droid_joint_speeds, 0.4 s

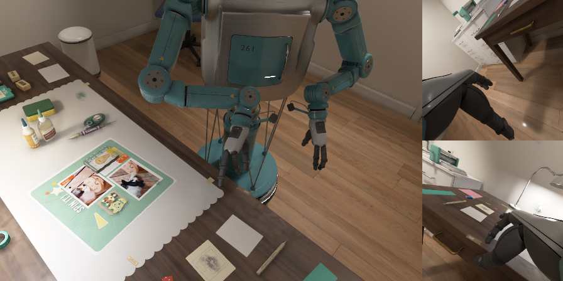R joints 66 22 -96 112 1 -105 129, 495 -79 789, 39 11 -91, 77 -59 26, 74, tips 19 5 125, 21 45 120, 17 142 112. L joints -6 37 -36 132 -15 -76 62, 330 207 695, 0 0 -100, -98 -18 0, 96, tips 15 12 123, 21 -106 124, 4 -106 125. Torso joints 243. Camera 1095 -197 1498, -72 4 -69, 1 100 4

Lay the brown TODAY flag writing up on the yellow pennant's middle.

[-0.01, -0.12, -0.38, -0.22, -0.58, -0.02, 0.21, 0.22, 0.000, 0.000, 0.000, 0.000, 0.000, 0.000, 0.000, 0.000, 0.000, 0.00, 0.00, 0.00, -0.01, 0.00, 0.00, 0.00, 0.00, 0.000, 0.000, 0.000, 0.000, 0.000, 0.000, 0.000, 0.000, 0.000, 0.001]
